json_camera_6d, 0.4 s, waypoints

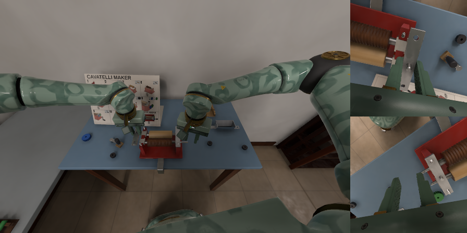R 65 92 479, 0 68 73, -94 -24 22, 29. L -177 72 533, 1 67 74, -100 2 -1, 21. Base. Camera 588, 0 -67 -74
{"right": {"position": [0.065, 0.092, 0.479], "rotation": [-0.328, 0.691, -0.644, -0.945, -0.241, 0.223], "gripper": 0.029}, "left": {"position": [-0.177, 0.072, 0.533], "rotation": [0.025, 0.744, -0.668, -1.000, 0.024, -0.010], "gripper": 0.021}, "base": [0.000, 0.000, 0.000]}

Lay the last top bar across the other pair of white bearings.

{"right": {"position": [0.066, 0.092, 0.479], "rotation": [-0.328, 0.692, -0.644, -0.945, -0.241, 0.222], "gripper": 0.029}, "left": {"position": [-0.166, 0.070, 0.533], "rotation": [0.012, 0.741, -0.671, -1.000, 0.012, -0.005], "gripper": 0.000}, "base": [0.000, 0.000, 0.000]}
